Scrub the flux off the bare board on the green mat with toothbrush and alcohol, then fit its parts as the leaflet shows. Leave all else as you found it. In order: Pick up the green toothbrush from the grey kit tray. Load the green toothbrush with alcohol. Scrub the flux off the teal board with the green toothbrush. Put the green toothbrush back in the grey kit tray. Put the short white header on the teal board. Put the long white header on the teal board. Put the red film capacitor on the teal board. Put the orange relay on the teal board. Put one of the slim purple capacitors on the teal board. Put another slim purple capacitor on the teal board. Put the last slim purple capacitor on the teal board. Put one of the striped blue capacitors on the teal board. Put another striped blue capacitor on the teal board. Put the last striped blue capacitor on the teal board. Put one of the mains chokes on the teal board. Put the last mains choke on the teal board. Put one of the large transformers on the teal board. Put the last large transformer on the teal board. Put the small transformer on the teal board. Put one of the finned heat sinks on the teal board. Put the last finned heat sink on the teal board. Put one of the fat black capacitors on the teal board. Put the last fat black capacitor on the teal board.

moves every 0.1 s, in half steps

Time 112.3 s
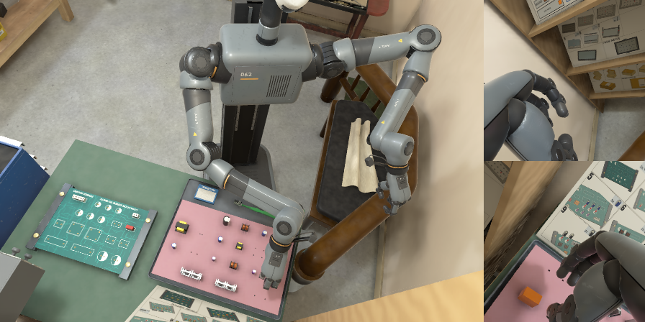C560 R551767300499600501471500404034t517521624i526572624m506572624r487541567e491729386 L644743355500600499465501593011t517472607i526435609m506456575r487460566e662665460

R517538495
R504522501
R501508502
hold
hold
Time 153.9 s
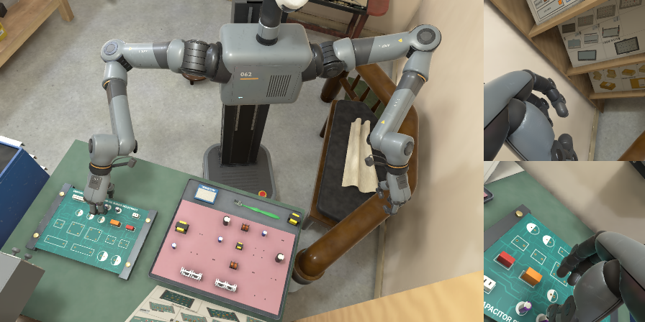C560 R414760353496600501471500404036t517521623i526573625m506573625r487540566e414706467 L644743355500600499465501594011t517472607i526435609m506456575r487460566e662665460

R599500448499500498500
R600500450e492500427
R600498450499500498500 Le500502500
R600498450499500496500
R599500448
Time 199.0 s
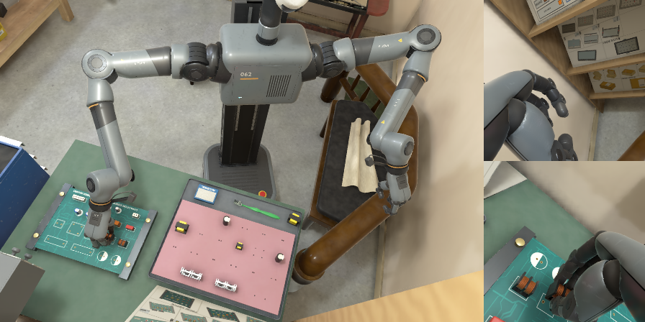C560 R415771330500600501472501404015t517530624i525560625m506562624r487542557e411689436 L644743355500600499465501594011t517472607i526435609m506456575r487460566e662665460

R492534502
R500516500
R500504500
hold
hold
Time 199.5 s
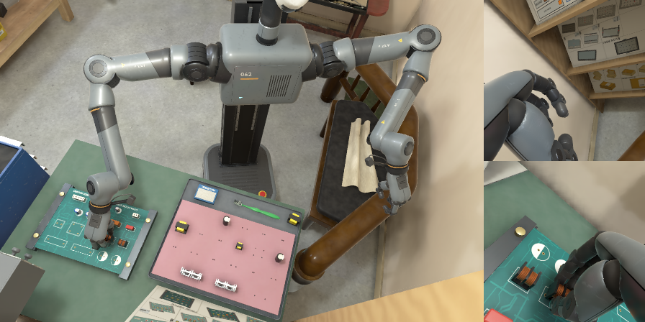C560 R414776330500600501472501404015t517530624i525560625m506562624r487542557e411693436 L644743355500600499465501594011t517472607i526435609m506456575r487460566e662665460

R501504502501506496500
R499508503500510494500
R498508501501508496500
hold
R499504498
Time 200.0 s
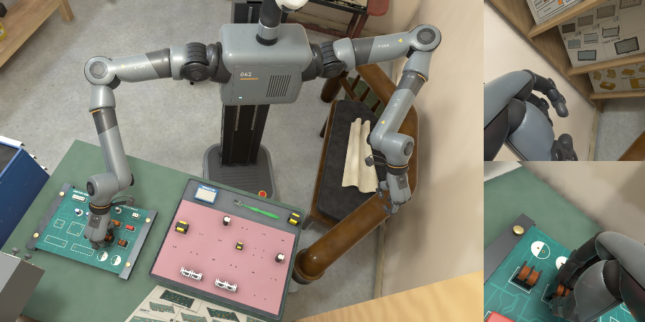C560 R413777330503600501467502406015t517530624i525560625m506562624r487542557e411694436 L644743355500600499465501594011t517472607i526435609m506456575r487460566e662665460

hold
R500504500
hold
R500502500
hold
hold
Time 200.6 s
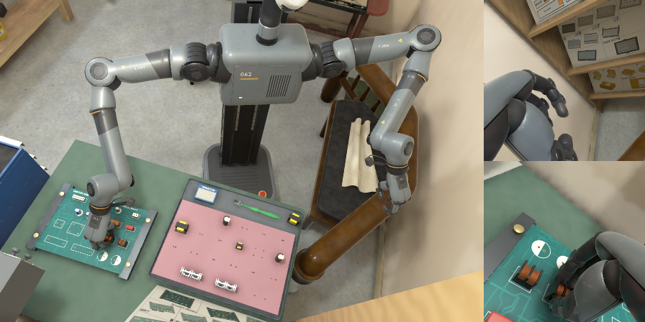C560 R413778330503600501467502406015t517530624i525560625m506562624r487542557e411695436 L644743355500600499465501594011t517472607i526435609m506456575r487460566e662665460

hold
R501502502t501509498i500496499m500497499
R501506502t499500500i500499500m500499500
Rt500499500i500501500m500501500
Rt500499500i500502500m500502500
Rt500498500i500502500m500502500
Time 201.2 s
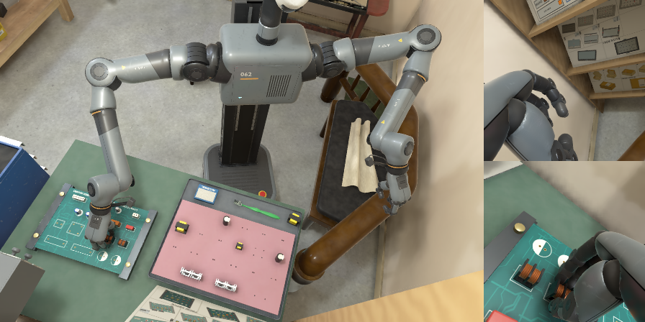C560 R413779330503600501467502406019t516527624i525562625m506564624r487542557e411696436 L644743355500600499465501594011t517472607i526435609m506456575r487460566e662665460

R500498500t500498500i500503500m500503500
R500488500t501492500i501510500m500508500r500499503
R500474500t501488500i501515500m500513500r500499505
R503452501t500485500i502517500m500516500r500498506
R511432503t500490500m500511500r500499506
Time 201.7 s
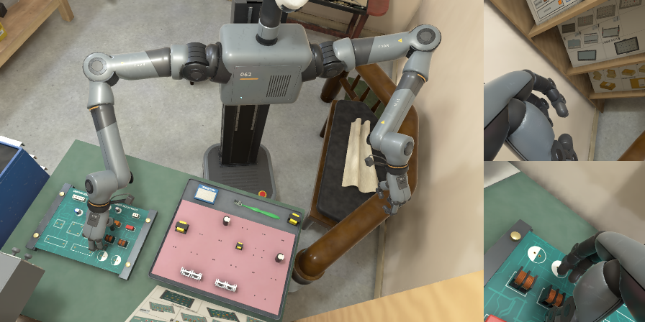C560 R414771330503600501467502406050t517513624i527580625m506580625r487540563e411691437 L644743355500600499465501594011t517472607i526435609m506456575r487460566e662665460

R542430506500502500500
R574440510
R597462516501502502500r500500501
R606484517
R608496517500502500500e499536490
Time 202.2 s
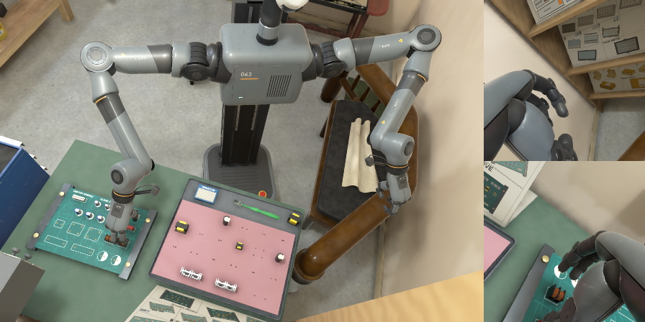C560 R436760333502600501466501406056t517510624i527583625m506583625r487540566e411681437 L644743355500600499465501594011t517472607i526435609m506456575r487460566e662665460

R608500517 Le502504499
R610500516502502499500
R611500513502502499500
R612502503500502500500
R608502491
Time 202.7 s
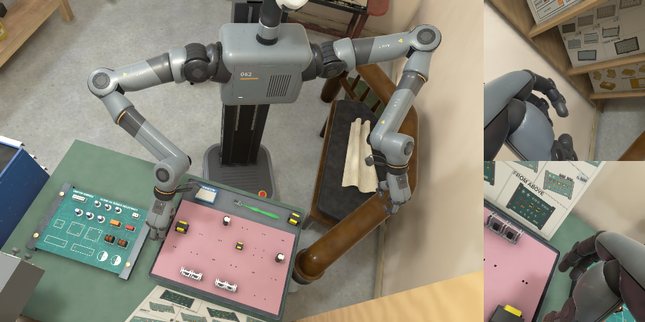C560 R466760336502600501463501407056t517510624i527583625m506583625r487540566e413700429 L644743355500600499465501594011t517472607i526435609m506456575r487460566e662665460

R612500488500502500500
R613500492
R611500499500502500500e558558430
R611500505e561546433
R612500511500502500500
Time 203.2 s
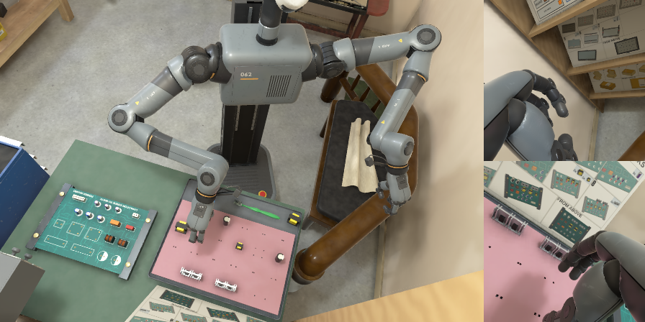C560 R496760335501600501462501408056t517510624i527583625m506583625r487540566e428719410 L644743355500600499465501593011t517472607i526435609m506456575r487460566e662665460

R610500516
R608500523500502500500
R605500528
R607500534500502500500e581526456
R602500539e582520462
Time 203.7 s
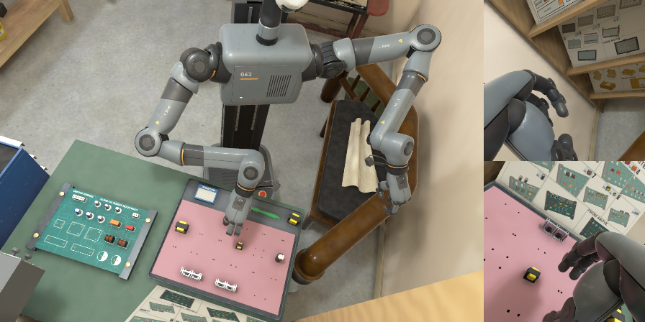C560 R525760342501600500460501408056t517510624i527583625m506583625r487540566e449729396 L644743355500600499465501594011t517472607i526435609m506456575r487460566e662665460

R602500544e587520469
R602502544500502500500e590518474
R605500534500502500500e599510473
R608500523e596486466
R608504518500502500500e596470464
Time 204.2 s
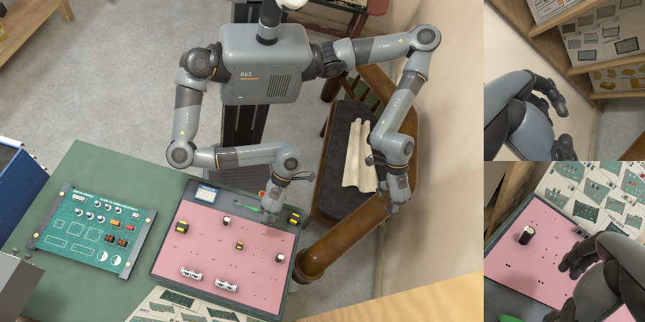C560 R554761351500600500458500409056t517510624i527583625m506583625r487540566e474731388 L644743355500600499465501593011t517472607i526435609m506456575r487460566e662665460

R605510515e597474476
R588524514502502499500e582490493
R569538512e563492499
R542542506e534486494
R518536503e512484490
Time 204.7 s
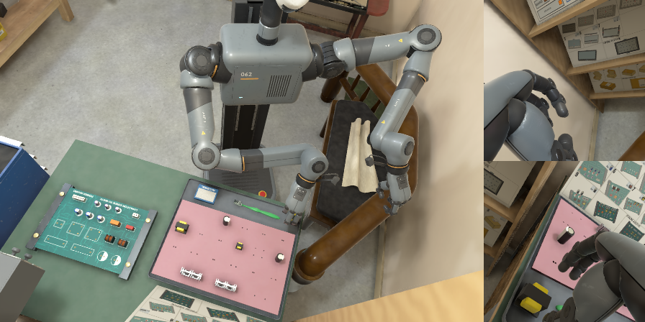C560 R573769354499600501457500410056t517510624i527583625m506583625r487540566e493726384 L644743355500600499465501594011t517472607i526435609m506456575r487460566e662665460

R504522501e500490494
hold
hold
hold
R509522495499498498500t500504500i500496500m500495500e504486492
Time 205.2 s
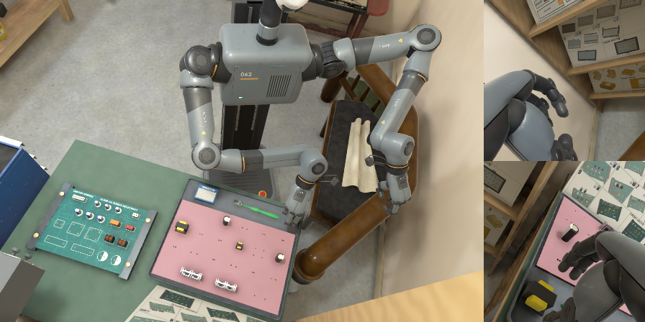C560 R574771354500600501457501410056t517510624i527583625m506583625r487540566e493725383 L644743355500600499465501594011t517472607i526435609m506456575r487460566e662665460

R516542491e510484493
R512544492499498498500t500504500i500495500m500495500e508496500
R504534499t500504500i500495500m500495500
R501522502i499494500m500495500
R499510503t500504500i499494500m500495500
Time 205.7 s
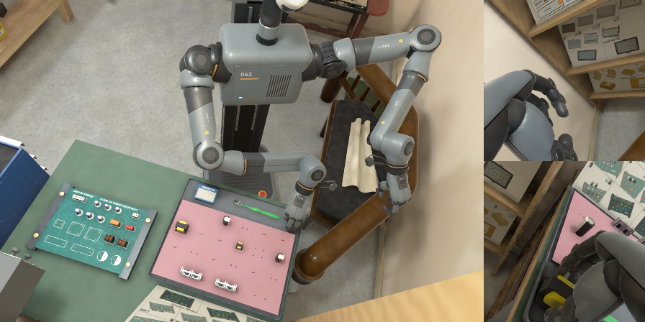C560 R576780352501600501458501409041t517516624i526574625m506574625r487540566e495724383 L644743355500600499465501594011t517472607i526435609m506456575r487460566e662665460

R500504500t500504500i499494500m500495500
Rt500505500i499494500m500495500
R500500500t500505500i499494500m500495500
Rt500505500i500498500m500495500
Rt500503499i500497499m500499499
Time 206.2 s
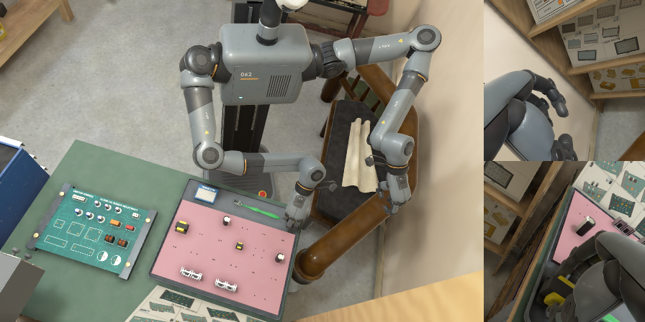C560 R576781352501600501458501409031t517521624i525568625m506568625r487540566e495724383 L644743355500600499465501594011t517472607i526435609m506456575r487460566e662665460

Rt501509498i500494498m500497498r500501499
Rt501515497i499491498m500494498r500500497
Rt501517496i499491498m500493498
Rt501517496m500493498r500500497
Rt502517496i499490497r500500497
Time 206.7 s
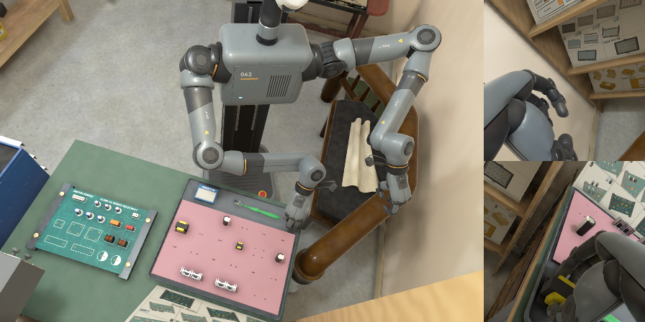C560 R576781352501600501458501409029t516522624i525567625m506568624r487540563e495724383 L644743355500600499465501594011t517472607i526435609m506456575r487460566e662665460

R500498500r500500497
R500490500r500500497
R500480500
R498466501r500501497
R494450500e492470482
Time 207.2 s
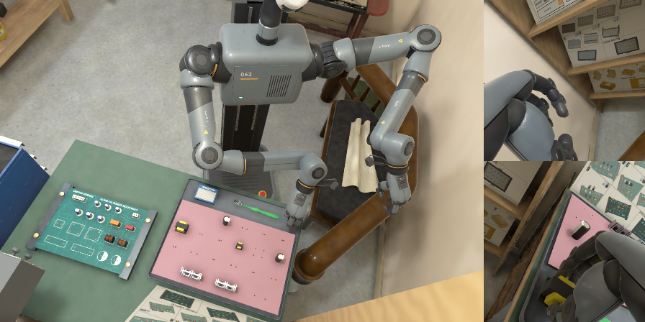C560 R575775352501600501458501409029t516522624i525567625m506568624r487541558e495723383 L644743355500600499465501594011t517472607i526435609m506456575r487460566e662665460

R479436498e476454472
R456434495500498500500r500501499e454462474
R426448492e424478484
R400470489500498500500e402488495
R387488487501498502500e389490506
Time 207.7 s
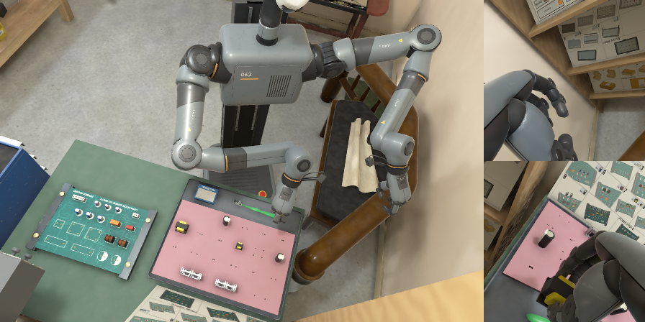C560 R558763350502600500460501408029t516522624i525567625m506568624r487542557e479715378 L644743355500600499465501594011t517472607i526435609m506456575r487460566e662665460

R386496485501498502500e385488515
R391498480501498502500e391482521
R394500470501498502500e398478528
R396500461501496502500e404474534
R395500458e409468539
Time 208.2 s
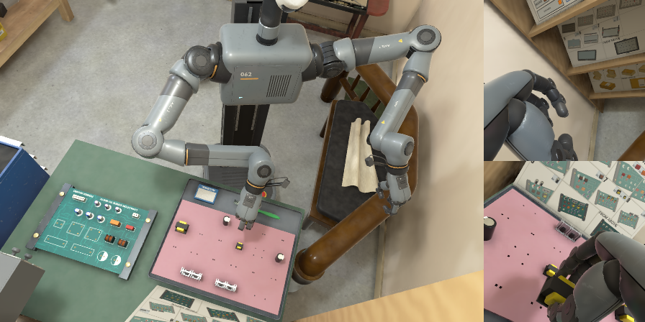C560 R528763343501600500463501407029t516522624i525567625m506568624r487542557e450710385 L644743355500600499465501593011t517472607i526435609m506456575r487460566e662666460

R393500460500498500500e414468546
R392500464500498500500e420474552 Le497496499
R392498471
R390498478500498500500
R388500483
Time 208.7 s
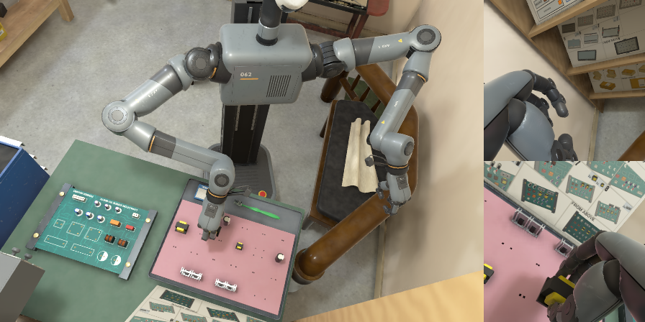C560 R499763335501600501464501407029t516522624i525567625m506568624r487542557e429701399 L644743355500600499465501594011t517472607i526435609m506456575r487460566e662665460

R388500489501498502500
R388498497501496502500e448438569
R387498502e457432570
R387500508500498500500
R389500514
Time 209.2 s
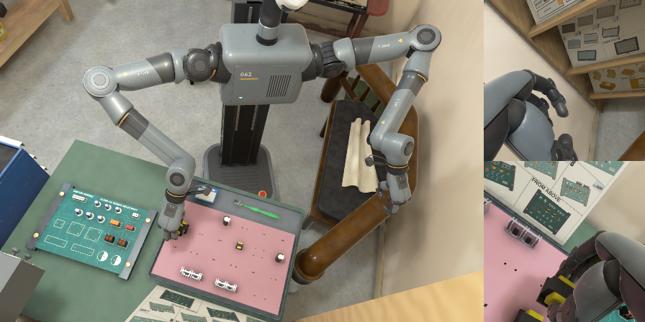C560 R468763335500600501467501406029t516522624i525567625m506568624r487542557e416686418 L644743355500600499465501594011t517472607i526435609m506456575r487460566e662665460

R390498522500498500500
R392498523
R391498513500498500500
R389500499500496500500
R386500490
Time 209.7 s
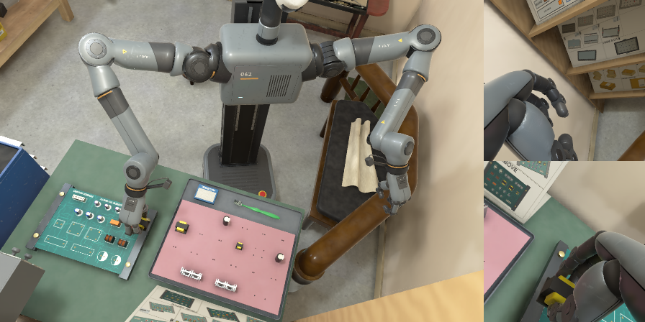C560 R438763339501600501469501405029t516522624i525567625m506568624r487542557e414670433 L644743355500600499465501594011t517472607i526435609m506456575r487460566e662665460

R388500489500498500500
R388498489
R388500489499498503500
R390508488
R396520489500498500500
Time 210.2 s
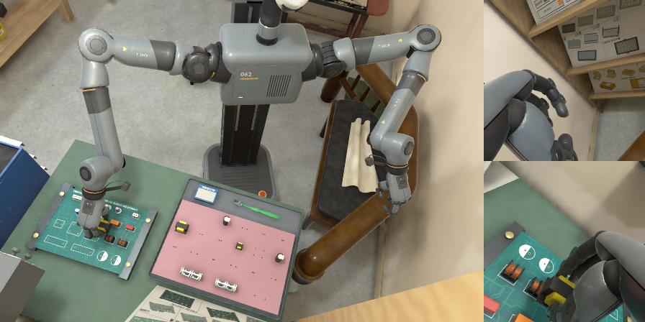C560 R408764336500600501471501404029t516522624i525567625m506568624r487542557e414667436 L644743355500600499465501594011t517472607i526435609m506456575r487460566e662665460

R419538490500498500500
R443550493
R472548498
R491534499
R498516501
